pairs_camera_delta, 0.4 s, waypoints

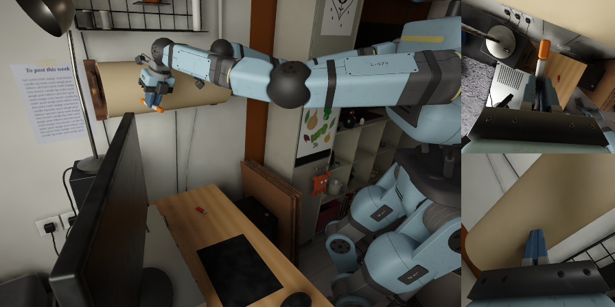R -127 -307 960, -56 16 81, -81 -29 -51, 0. L -261 -173 830, -39 73 56, 72 -13 68, 13. Camera 694, 1 -90 -43

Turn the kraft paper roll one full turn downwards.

R: position x=-29 y=-72 z=+22 rotation rx=-13.1 ry=+3.3 rz=-6.4 | L: position x=+0 y=+0 z=+0 grip=-13
